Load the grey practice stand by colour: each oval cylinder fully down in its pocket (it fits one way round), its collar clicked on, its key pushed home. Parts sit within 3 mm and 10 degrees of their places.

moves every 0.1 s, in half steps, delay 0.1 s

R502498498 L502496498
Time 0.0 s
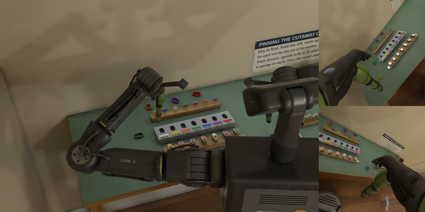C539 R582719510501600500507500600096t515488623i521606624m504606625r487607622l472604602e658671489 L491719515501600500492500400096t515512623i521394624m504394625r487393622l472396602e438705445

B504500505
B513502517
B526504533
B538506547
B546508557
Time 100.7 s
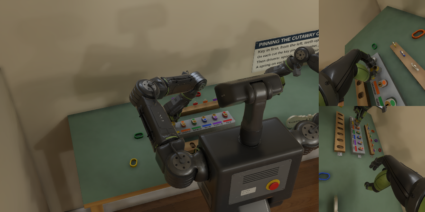C539 R610763594501600500405500532050t515514624i524579625m506579625r490540566l478539559e678726529 L503783572501600501596499530013t515467624i524439625m506438625r490457555l478458551e478712527

L497508495t502480493i498512496
L499510496t502480493i498511496m499509496
L499510498t502481493
L499506498
hold
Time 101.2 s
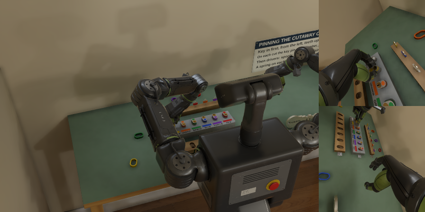C539 R610763594501600500405500532050t515514624i524579625m506579625r490540566l478539559e678726529 L503785572499600502595500532013t515467624i523439625m506439624r490457555l478458551e478713528

Lm500508497
hold
Lt502486496i499508498m500506498
Lt501495499i500503499m500502499
L499500498t500501500i500499500m500499500
Lt500503500i500497500m500497500
Lt500504500i500496500m500496500
L499492498498502499500
L499480498499504498500i500498500r500501502l500501501
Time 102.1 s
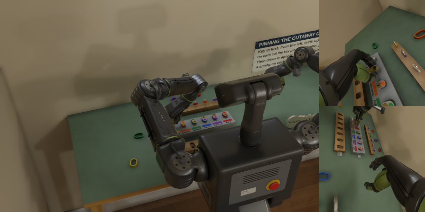C539 R610763594501600500405500532050t515514624i524579625m506579625r490540566l478539559e678726529 L503784572500600501595500531022t515472624i523434625m506435625r490457555l478458551e478713527

L498476499499504496500t500501500i500499500r500502504l500501503
L498478499499504496500t500501500i500499500m500499501r500504505l500501504
L498486499r500502506l501502506
Lr500501504
Ll501500502
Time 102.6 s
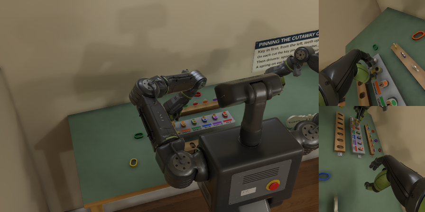C539 R610763594501600500405500532050t515514624i524579625m506579625r490540566l478539559e678726529 L503780572502600501596498529025t515473624i523433625m506433625r490460563l478460557e477711526

Lt500496500i500505500m500505500r500500503l501500503
Lr500500503
Lt500496500i500505500m500506500l500501502
Lt500496500i500505500m500506500
Li500505500m500505500
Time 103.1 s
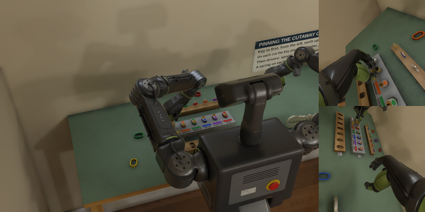C539 R610763594501600500405500532050t515514624i524579625m506579625r490540566l478539559e678726529 L503780572502600501596498529014t515468624i523439625m506440626r490460566l479461560e477711526

Lt500496500i500505500m500504500
Lt500496500
Lt501500500i500501500
Lt501492497i499505498m500505497r500500499l500500499
Lt500499500i500501500m500500499r500499500
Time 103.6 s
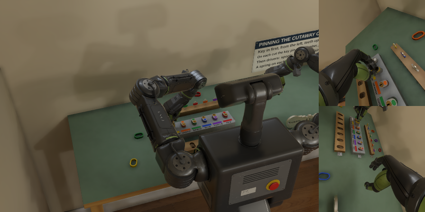C539 R610763594501600500405500532050t515514624i524579625m506579625r490540566l478539559e678726529 L503781572502600501596498529004t515464624i523445625m506445625r490460566l478461560e477711526

Lt500493498i500503499m500503498r500500499
Lt501486495i499506497m500506497r500500497l501500497
Lt502479491i498510495m499510495
Lt500505502i501496501m500496502r500500501l500500501
L501504498498502506500l500500502
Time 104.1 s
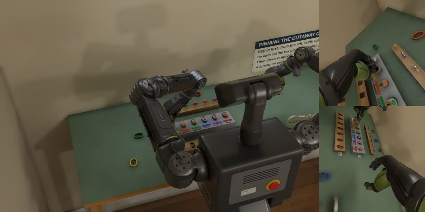C539 R610763594501600500405500532050t515514624i524579625m506579625r490540566l478539559e678726529 L503780572502600501596498529000t515456622i523447624m505449623r490460563l479461557e477711526

L502508499499502510500t500507503
L502512499499500510500r500500501l500500501
L500512500498500506500
L501514498499500504500
L501522498499500504500i500499501
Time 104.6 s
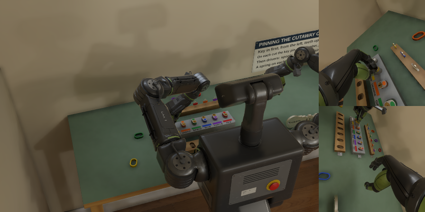C539 R610763594501600501405500532050t515514624i524579625m506579625r490540566l478539559e678726529 L503782572494600500596506528003t515462624i524444625m506444625r490460566l478461559e481713528

L501528498
L500532500
L501532498
L501532498498500499500t500502500m501500501
L501532498
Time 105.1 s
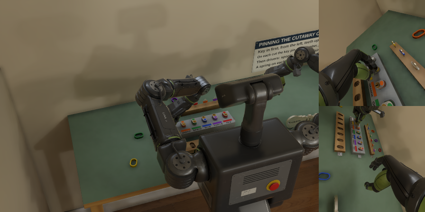C539 R610763594501600500405500532050t515514624i524579625m506579625r490540566l478539559e678726529 L503786573492600499596508529003t515462624i524445625m506444624r490460566l478461559e482716530

L501536496i500498501
L501538496499502498500m500499502
Lm500498502
hold
Lt500500501i500496502m500497503
L501534496t500507501i500489502m500489503
L501518498t500522500i501476500m500474502e504500501
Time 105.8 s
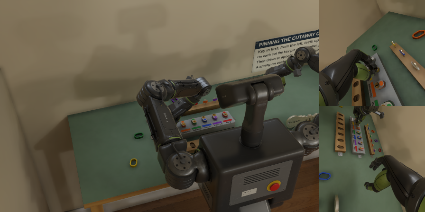C539 R610763594500600501405500532050t515514624i524579625m506579625r490540566l478539559e678726529 L503787573491600500596509528003t515463624i523445625m506445624r490460566l478461559e483716530

L499496498498500493500t500527499i501472499m500470501
L485464495502500488500t500517499i500475499m500471501
L473436492505504483500t500503500i500495500m500494500
L467448490505524485500i500504501m500506500
L465474492502548492500t500496501i500507501m500509500
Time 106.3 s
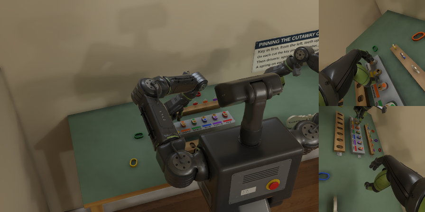C539 R610763594501600500405500532050t515514624i524579625m506579625r490540566l478539559e678726529 L499778572501600501598498521051t515485624i524420625m506418626r490460566l478461559e474709524

L458492494501564498500t500498500m500506500
L450500493500570500500e433482451
L442504491499574502500
L440504490499574502500
L438506490500574500500
